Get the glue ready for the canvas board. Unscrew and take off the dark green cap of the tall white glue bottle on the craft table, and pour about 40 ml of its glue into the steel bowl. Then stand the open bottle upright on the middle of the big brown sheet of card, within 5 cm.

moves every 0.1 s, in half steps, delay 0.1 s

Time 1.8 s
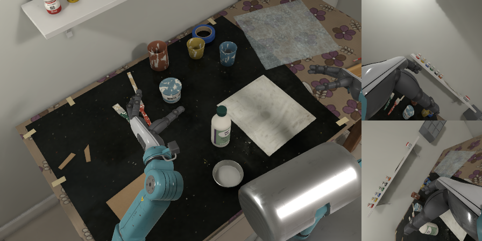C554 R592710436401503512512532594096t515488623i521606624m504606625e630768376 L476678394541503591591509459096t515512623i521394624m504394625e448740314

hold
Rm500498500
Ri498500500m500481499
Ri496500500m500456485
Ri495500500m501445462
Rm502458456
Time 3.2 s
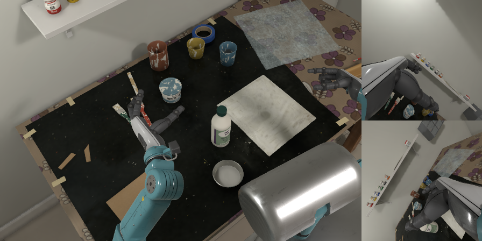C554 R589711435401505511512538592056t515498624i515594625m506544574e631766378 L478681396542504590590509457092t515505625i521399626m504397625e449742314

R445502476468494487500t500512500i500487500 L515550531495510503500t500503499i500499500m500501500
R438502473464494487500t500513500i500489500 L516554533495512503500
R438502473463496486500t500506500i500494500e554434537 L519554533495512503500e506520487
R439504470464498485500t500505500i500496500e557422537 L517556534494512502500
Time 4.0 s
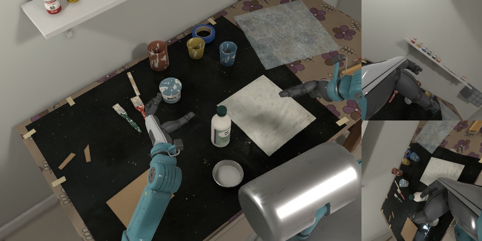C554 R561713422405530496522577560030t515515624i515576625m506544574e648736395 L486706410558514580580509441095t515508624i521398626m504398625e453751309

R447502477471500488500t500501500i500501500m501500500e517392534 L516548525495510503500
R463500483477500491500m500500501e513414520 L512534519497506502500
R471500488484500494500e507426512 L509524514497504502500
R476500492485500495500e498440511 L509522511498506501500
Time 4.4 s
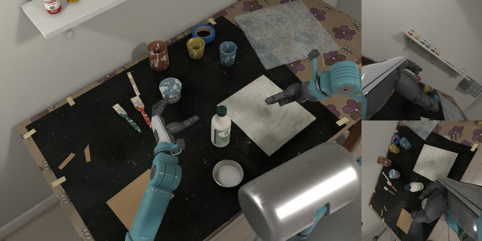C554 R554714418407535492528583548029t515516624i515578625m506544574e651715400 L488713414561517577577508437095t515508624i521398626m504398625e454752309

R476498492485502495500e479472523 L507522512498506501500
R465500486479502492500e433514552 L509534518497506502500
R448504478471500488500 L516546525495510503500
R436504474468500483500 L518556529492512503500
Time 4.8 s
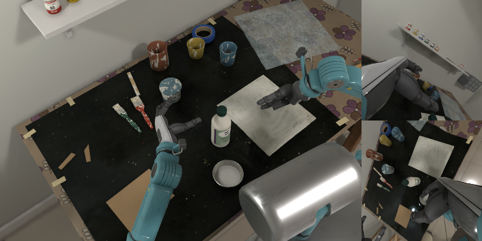C554 R547714415409539487533588534030t515516624i515578625m506544574e639715410 L491720417565520573574508433095t515508624i521398626m504398625e455753309

R434502471467502481500e386498556 L518558529492512503500e500496504
R436502470467504481500e401482542 L520556528495512503500e502496506
R438502473467504481500 L522556527495512503500e503496508
R436504474468504480500 L522560527493512504500e505496511
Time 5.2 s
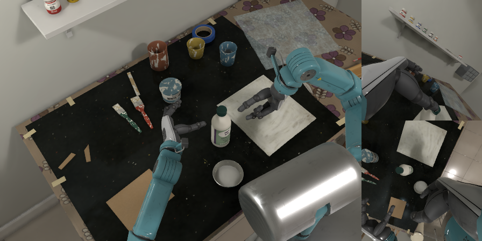C554 R533715409415548478547588511030t515516624i515578625m506544574e616714420 L496732423571525566567506426095t515508624i521398626m504398625e455752311

R436504474468506480500 L519558526493512504500e504494514
R437504471468506480500 L521558525495512503500e502490515
R438504473468506480500 L521558525495512503500
R438504473467506478500e426482499 L521558525493512504500
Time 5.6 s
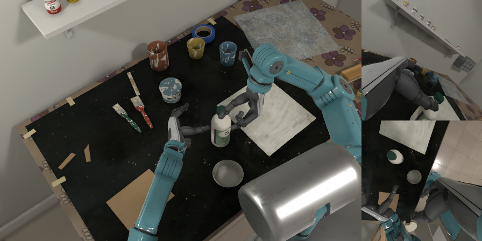C554 R518716402423555468562577486030t515516624i515578625m506544574e597712422 L501747429576530557559505419095t515508624i521398626m504398625e456750314

R438504473469508477500e437470497 L521558525493512504500
R436504474470508479500e442462494 L522558524493512504500
R436504474470508479500e440460491 L522558524493512504500
R439504475472508478500e442464487 L521558522493512504500
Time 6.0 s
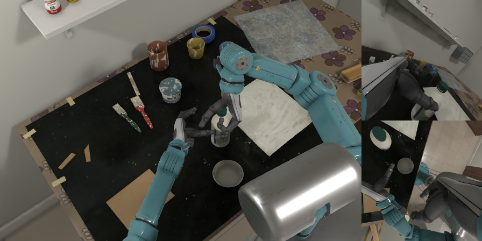C554 R507717397430559460571563468030t515516624i515578625m506544574e583705420 L505758433580534550552503415095t515508624i521398626m504398625e457745320

R443504477474508478500e437476483 L520556520492510503500
R454504480478506483500e449490483 L515544516495508503500
R469504484485504488500e465492486 L510530512497506502500
R484500494492504495500e484494494 L504514507
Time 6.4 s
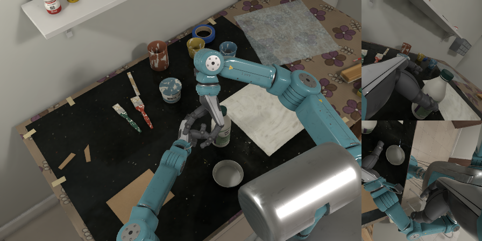C554 R497718392437562453577546457030t515516624i515578625m506544574e572701417 L509767437582537543546500411095t515508624i521398626m504398625e458737327

R494500499497502499500e494496499 L501506502
hold
R500500500 L498500501
hold
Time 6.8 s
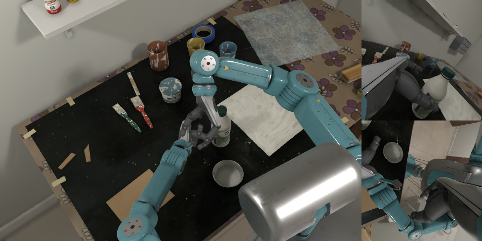C554 R496718392437561453577545455030t515516624i515578625m506544574e571701417 L509768437582537543546500411095t515508624i521398626m504398625e459736328

hold
R500500500498504497500 L504506502
R500500500493508493500 L509512506
R500500500486514490500 L518520510
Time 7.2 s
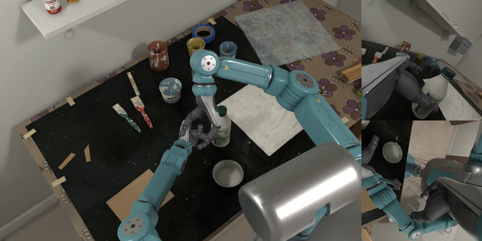C554 R496718392437562453577542452030t515516624i515578625m506544574e571701417 L510769438582537543546500411095t515508624i521398626m504398625e460736329

R500500500480518487500 L528528515t500496501m500503500
R500500500476522484500 L543532523t500493501i500502500m500505500
R500500500475522483500 L550530527501500502500t500494500m500505500
R501500502475524483500 L553528528t500496500i500503500m500505500
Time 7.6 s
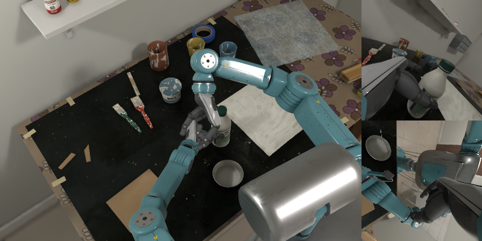C554 R496718392437561453572525435030t515516624i515578625m506544574e572703417 L518775442582537543546500411086t515502625i521401626m504402625e469737335

R501500502477524482500 L548524527t500497500i500503500m500505500
R500500500477524482500 L541518524t500496500i500504500m500505500e560494528
R500500500474524481500 L533516519t500496500m500505500e555500520
R500500500475522483500 L523512514t500497500i500503500m500505500e541502512
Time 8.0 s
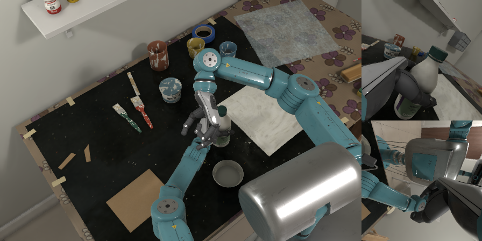C554 R496718392437562453561502421030t515516624i515578625m506544574e574707418 L527780447582538543546501411076t515498625i521405626m504408625e481736341

R500500500475522483500 L514506508t500496500i500503500m500505500e526500507
R500500500475524483500 L507504503t500501500m500505500e514500503
R500500500475524483500 Li500498500m500505500e506500501
R500502500475524483500 Lm500505500
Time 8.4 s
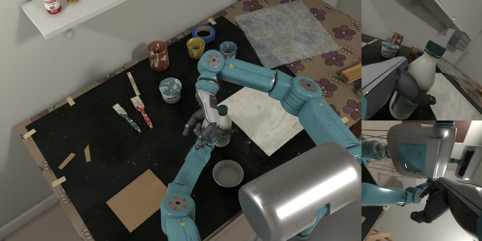C554 R496718392437561453543477413030t515516624i515578625m506544574e578710419 L529780448582538543546501411072t516498625i521406626m504415625e485736342

R498500501477524482500 Lm500505500
R500500500477522482500 Li500498500m500505500
R502500499479520485500 Lt500501500m500505500
R501500502484516489500 Lm500505500
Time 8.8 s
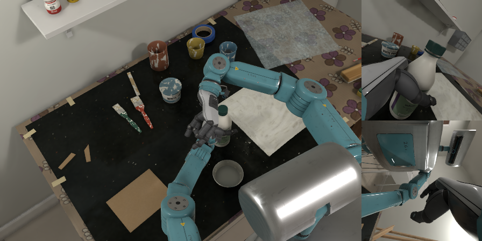C554 R496718392437562453527461412030t515516624i515578625m506544574e582714420 L529780448582538543546501411072t516498625i521403626m504421625e485736342

R501500502489510493500 Li500499500m500505500
R500500500 Lm500505500
R500500500497502499500 Li500499500m500505500
Lm500505500
